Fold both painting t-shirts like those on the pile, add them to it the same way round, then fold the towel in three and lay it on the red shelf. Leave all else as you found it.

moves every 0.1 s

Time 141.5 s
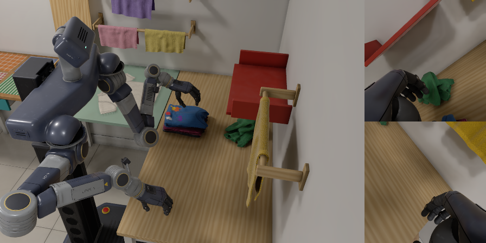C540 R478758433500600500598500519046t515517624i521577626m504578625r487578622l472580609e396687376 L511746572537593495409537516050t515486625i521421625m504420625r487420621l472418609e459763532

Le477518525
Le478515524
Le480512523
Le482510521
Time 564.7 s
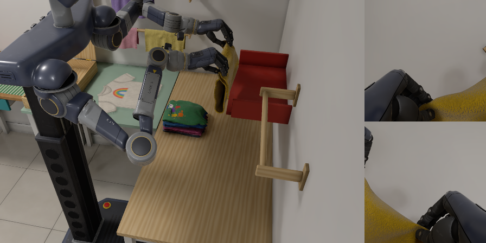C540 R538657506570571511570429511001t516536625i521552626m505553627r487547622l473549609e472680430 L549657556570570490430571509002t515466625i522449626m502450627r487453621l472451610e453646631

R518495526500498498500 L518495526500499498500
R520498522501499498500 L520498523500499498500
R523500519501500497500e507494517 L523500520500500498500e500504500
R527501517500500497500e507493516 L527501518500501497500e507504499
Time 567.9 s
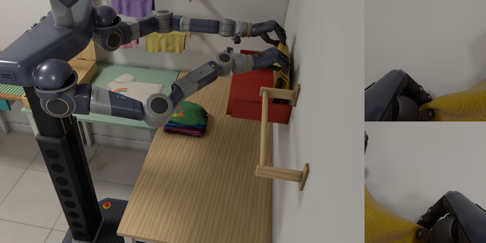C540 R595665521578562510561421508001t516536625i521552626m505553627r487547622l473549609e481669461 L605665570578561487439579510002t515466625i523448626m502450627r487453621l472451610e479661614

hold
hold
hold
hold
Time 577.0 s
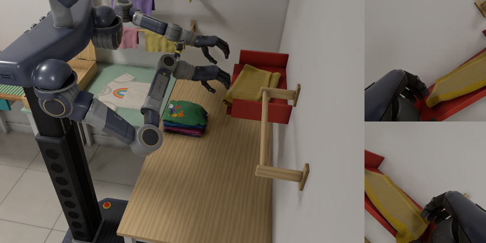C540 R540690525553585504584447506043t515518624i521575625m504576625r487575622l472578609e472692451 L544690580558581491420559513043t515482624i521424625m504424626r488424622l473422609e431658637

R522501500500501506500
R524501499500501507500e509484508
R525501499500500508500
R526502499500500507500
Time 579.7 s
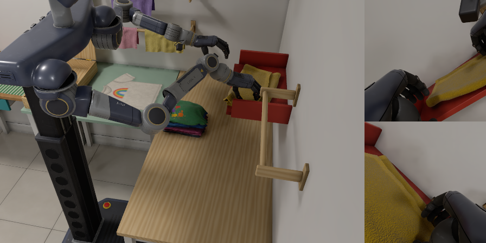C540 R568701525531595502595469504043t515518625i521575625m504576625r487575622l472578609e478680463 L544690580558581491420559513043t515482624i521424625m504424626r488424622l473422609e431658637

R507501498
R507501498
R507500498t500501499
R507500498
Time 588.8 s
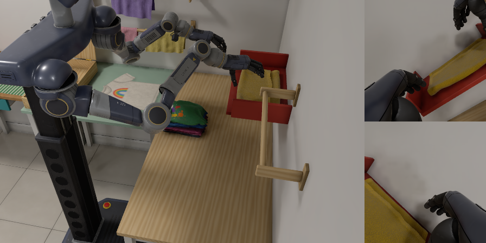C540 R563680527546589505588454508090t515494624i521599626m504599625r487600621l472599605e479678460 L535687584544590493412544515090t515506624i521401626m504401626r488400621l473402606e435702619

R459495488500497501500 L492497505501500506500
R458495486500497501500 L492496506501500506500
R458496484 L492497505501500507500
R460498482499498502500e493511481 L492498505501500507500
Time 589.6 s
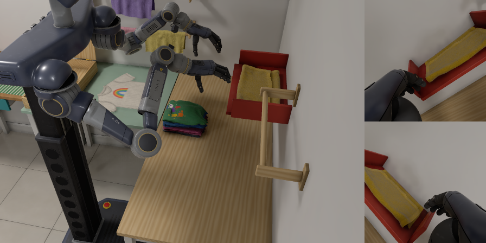C540 R530679513542590508589457515090t515494624i521599626m504599625r487600621l472599605e472691443 L529686589527596495405528516090t515506624i521401626m504401626r488400621l473402606e437694625

R471505477499497503500 L495499504501500503500
R472506476500498503500 L495499504501500503500
R475507476500498503500e485511481 L495498503500500503500
R477508476499498502500e484511480 L495499502500500503500
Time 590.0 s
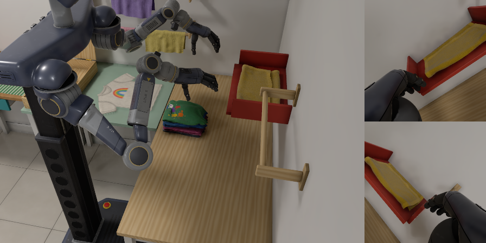C540 R518682504539592509590460519090t515494624i521599626m504599625r487600621l472599605e465696435 L527686592522597496404523516090t515506624i521401626m504401626r488400621l473402606e437691626

R478508476499498502500 L496499502501500503500
R480508477500498502500 L497499502501500503500
R482508478500498502500 L497499502
R483508478499498502500 L497499501500500502500
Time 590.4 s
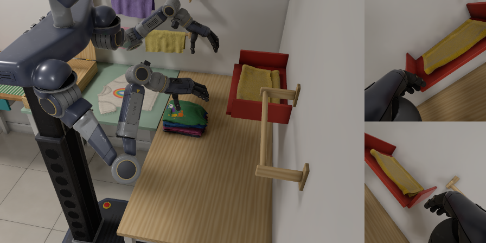C540 R509685494536593510590463522090t515494624i521599626m504599625r487600621l472599605e456703428 L526686593519598497403519516090t515506624i521401626m504401626r488400621l473402606e438690627

R485508479 L497499501501500502500
R486508480500498501500 L497499501501500502500
R487508480500498502500 L497499501500500502500e505500499
R488508480 L498499501500500502500
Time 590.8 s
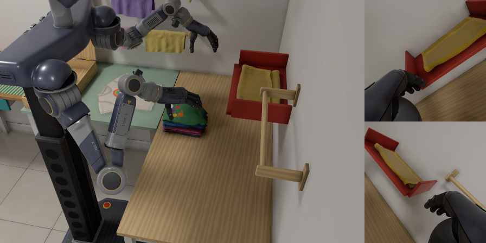C540 R503689485534594510590465525090t515494624i521599626m504599625r487600621l472599605e446709423 L525686594515599497403515516090t515506624i521401626m504401626r488400621l473402606e439689627

R492505485
R496502494
R498500499e499497496
Re501496496
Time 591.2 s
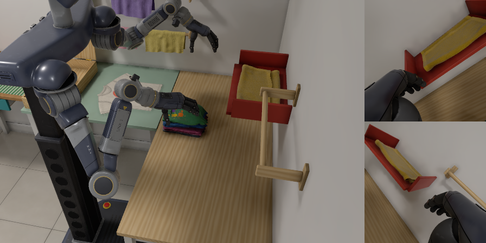C540 R501691481534594510590465525090t515494624i521599626m504599625r487600621l472599605e441711422 L525686594514599497402514516090t515506624i521401626m504401626r488400621l473402606e439688627

hold
hold
hold
hold
R499500498500499500500
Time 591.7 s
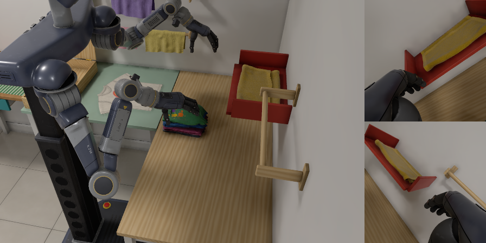C540 R501691481533594510590465525090t515494624i521599626m504599625r487600621l472599605e441710422 L525686594514599497402514516090t515506624i521401626m504401626r488400621l473402606e439688627

R499501498
hold
hold
hold
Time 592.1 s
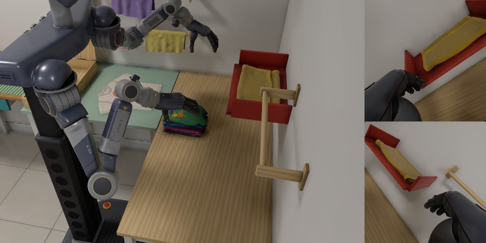C540 R501691481533594510590465525090t515494624i521599626m504599625r487600621l472599605e440711421 L525686594514599497402514516090t515506624i521401626m504401626r488400621l473402606e439688627

hold
hold
hold
hold
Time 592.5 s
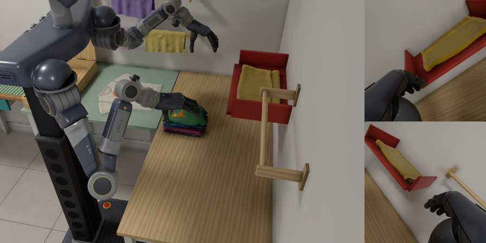C540 R501691481533594510590465525090t515494624i521599626m504599625r487600621l472599605e440711421 L525686594514599497402514516090t515506624i521401626m504401626r488400621l473402606e439688627

hold
hold
hold
hold
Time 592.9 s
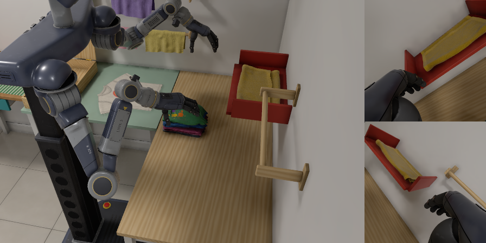C540 R501691481533594510590465525090t515494624i521599626m504599625r487600621l472599605e440711421 L525686594514599497402514516090t515506624i521401626m504401626r488400621l473402606e439688627

done
